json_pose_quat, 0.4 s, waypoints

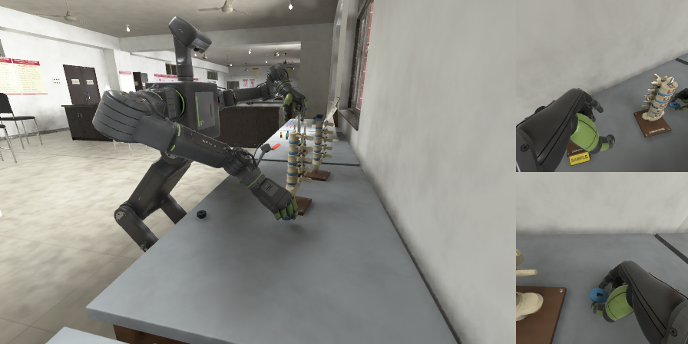R 486 -283 43, 24 41 -88, 87 -50 0, 15, tips 15 25 124, 15 67 125, 6 44 65, -10 41 58, -22 41 53. L 456 72 290, -3 -41 -91, -100 8 0, 32, tips 15 -14 124, 15 -79 125, 7 -44 74, -10 -40 66, -22 -40 59. Base. Camera 565 -941 391, -24 92 -31, 97 25 -1
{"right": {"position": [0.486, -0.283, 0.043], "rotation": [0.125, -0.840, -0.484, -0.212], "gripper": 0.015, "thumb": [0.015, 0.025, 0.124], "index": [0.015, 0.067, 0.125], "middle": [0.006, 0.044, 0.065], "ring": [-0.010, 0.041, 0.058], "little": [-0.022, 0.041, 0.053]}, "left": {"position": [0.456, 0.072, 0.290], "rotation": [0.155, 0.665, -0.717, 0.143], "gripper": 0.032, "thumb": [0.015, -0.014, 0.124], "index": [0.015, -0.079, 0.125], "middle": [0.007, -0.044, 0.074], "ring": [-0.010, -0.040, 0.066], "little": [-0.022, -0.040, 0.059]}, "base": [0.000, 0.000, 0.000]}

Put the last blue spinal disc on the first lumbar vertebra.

{"right": {"position": [0.480, -0.266, 0.149], "rotation": [0.136, -0.812, -0.529, -0.206], "gripper": 0.001, "thumb": [0.015, 0.031, 0.123], "index": [0.016, 0.062, 0.124], "middle": [0.006, 0.045, 0.065], "ring": [-0.011, 0.042, 0.058]}, "left": {"position": [0.455, 0.072, 0.291], "gripper": 0.033, "thumb": [0.015, -0.014, 0.125]}}
